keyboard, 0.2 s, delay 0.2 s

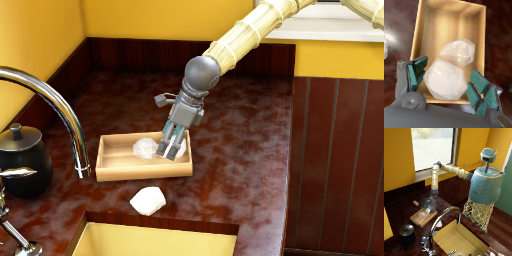R -91 804 1265, -41 91 5, 12 0 99, 92. Camera 857, -2 51 86, 100 3 0

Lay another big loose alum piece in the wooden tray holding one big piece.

> f8 x11
